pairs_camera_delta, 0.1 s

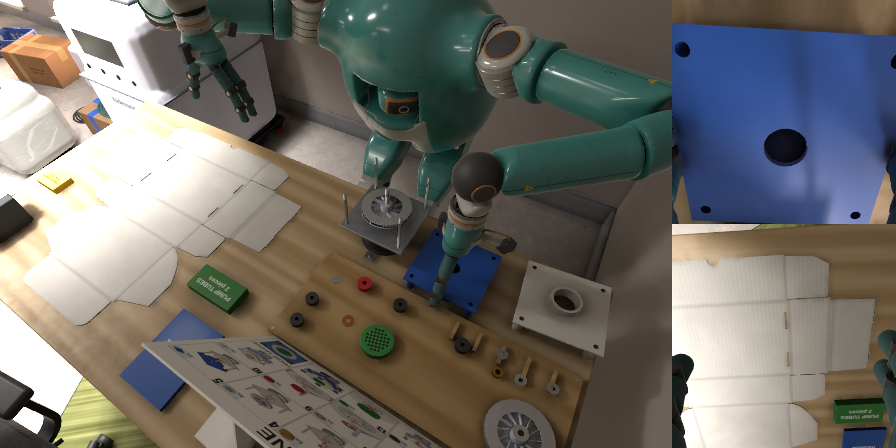R -232 -245 812, 7 64 76, 83 39 -40, 126, tips 0 -75 146, 12 74 147, -12 74 147. L 217 84 754, 7 64 76, -55 66 -51, 126, tips 0 77 144, 12 -75 146, -12 -75 146. Base. Camera 1406, -7 -64 -77

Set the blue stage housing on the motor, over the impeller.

R: position x=+0 y=+0 z=+0 | L: position x=+0 y=-1 z=-2 grip=-6 thumb thumb_x=+0 thumb_y=-19 thumb_z=+7 index index_x=+0 index_y=+16 index_z=+5 middle middle_x=+0 middle_y=+16 middle_z=+6 | base forward=+0 left=+0 turn_left=+0.0
